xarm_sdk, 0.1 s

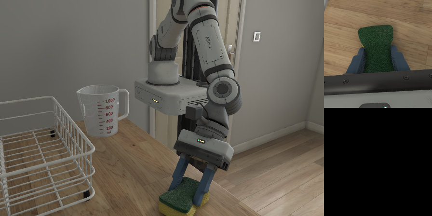R 433 656 26, 61 21 -76, 31 -95 0, 46. Camera 707 981 352, -52 -79 -33, -84 54 2
arm.set_servo_cartesian([433.5, 656.3, 25.5, -179.6, -40.2, 18.0])
arm.set_gripper_position(357)

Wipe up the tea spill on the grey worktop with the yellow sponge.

arm.set_servo_cartesian([445.3, 621.4, 23.3, -179.8, -39.8, 18.0])
arm.set_gripper_position(346)
